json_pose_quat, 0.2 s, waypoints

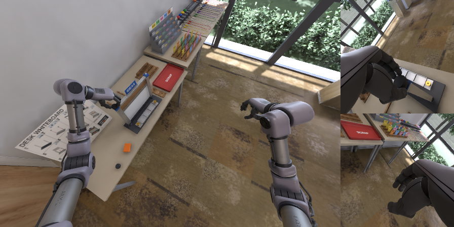R 501 -399 347, 0 0 -100, 100 0 0, 33, tips 15 23 124, 23 70 125, 5 71 125, -11 40 66, -27 37 59. L 564 327 319, 1 0 -100, -43 90 0, 30, tips 15 -24 124, 22 -69 125, 5 -68 125, -12 -42 56, -27 -39 52. Base. Head 0 63. Camera 223 0 885, 45 0 -89, 0 -100 0
{"right": {"position": [0.501, -0.399, 0.347], "rotation": [0.000, 0.707, 0.708, 0.001], "gripper": 0.033, "thumb": [0.015, 0.023, 0.124], "index": [0.023, 0.070, 0.125], "middle": [0.005, 0.071, 0.125], "ring": [-0.011, 0.040, 0.066], "little": [-0.027, 0.037, 0.059]}, "left": {"position": [0.564, 0.327, 0.319], "rotation": [0.003, -0.223, 0.975, 0.000], "gripper": 0.030, "thumb": [0.015, -0.024, 0.124], "index": [0.022, -0.069, 0.125], "middle": [0.005, -0.068, 0.125], "ring": [-0.012, -0.042, 0.056], "little": [-0.027, -0.039, 0.052]}, "base": [0.000, 0.000, 0.000], "head": [0.000, 1.100]}

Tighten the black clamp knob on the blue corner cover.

{"right": {"position": [0.501, -0.400, 0.347], "rotation": [0.001, 0.708, 0.706, 0.001], "thumb": [0.015, 0.021, 0.124], "index": [0.023, 0.072, 0.125], "little": [-0.027, 0.038, 0.059]}, "left": {"rotation": [0.003, -0.396, 0.918, 0.001], "gripper": 0.029, "thumb": [0.015, -0.025, 0.124], "index": [0.022, -0.070, 0.125], "little": [-0.027, -0.039, 0.051]}, "head": [-0.009, 1.102]}
